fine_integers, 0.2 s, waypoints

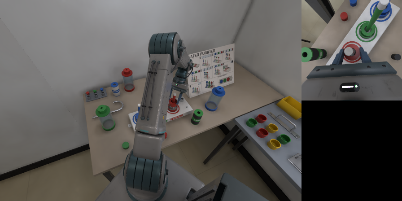R 208 -442 959, -9 49 -87, 99 17 -1, 48. Base. Head -52 49. Camera -29 88 1610, 40 -52 -75, -79 -61 0
20758,-44238,95883,-17407,-20644,-4611,4846,0,0,0,-9098,8552

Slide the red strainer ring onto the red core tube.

20619,-44232,95371,-17407,-20643,-4612,4637,4,0,1,-9082,8549
